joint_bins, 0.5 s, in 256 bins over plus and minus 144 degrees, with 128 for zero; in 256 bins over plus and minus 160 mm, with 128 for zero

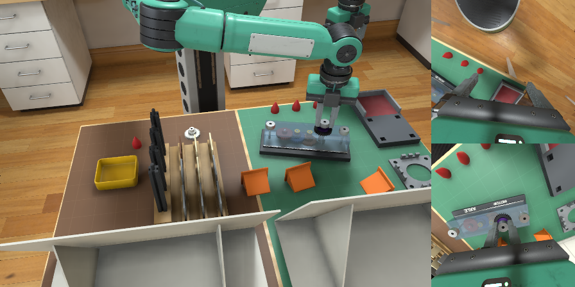R joints 99 10 -103 76 -79 81 -77, 643 23 94, 0 0 -100, 62 78 0, 21. L joints 91 54 -80 126 97 -98 73, 451 218 153, 0 0 -100, 0 100 0, 110. Torso joints 521. Camera 1158 -494 673, -67 29 -68, 43 90 -5

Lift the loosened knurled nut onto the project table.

127 128 130 128 126 130 80 0 128 128 128 128 128 128 128 255 127
